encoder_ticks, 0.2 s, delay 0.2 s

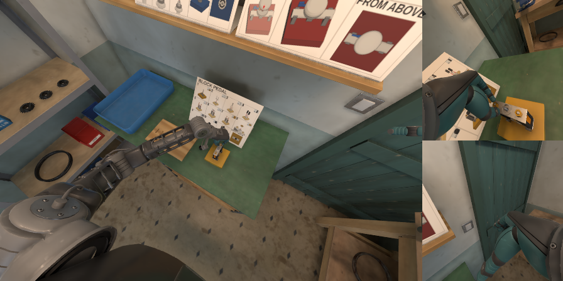R joints 113 61 -84 121 -115 98 -56, 539 -258 612, 49 29 -82, 50 -87 0, 96, tips 15 -12 123, 21 106 124, 4 106 125, -13 107 122. L joints 19 34 -34 100 46 -60 -12, 521 150 139, 0 0 -100, -72 70 0, 7, tips 15 -30 125, 16 -60 125, 7 -44 65, -10 -42 58. Torso joints 522. Base. Head 31 64. Camera 213 32 845, 38 22 -90, 51 -86 0
3337,2740,1097,3419,736,3167,1416,96,15,-12,123,21,106,124,4,106,125,-13,107,122,2265,2435,1656,3186,2566,1369,1915,7,15,-30,125,16,-60,125,7,-44,65,-10,-42,58,522,0,0,2048,2395,2775

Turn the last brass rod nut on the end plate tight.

3337,2740,1096,3419,735,3167,1416,96,15,-12,123,21,106,124,4,106,125,-13,107,122,2255,2430,1660,3196,2530,1370,1962,4,16,-32,124,15,-60,125,6,-43,72,-10,-41,64,522,0,0,2048,2395,2775
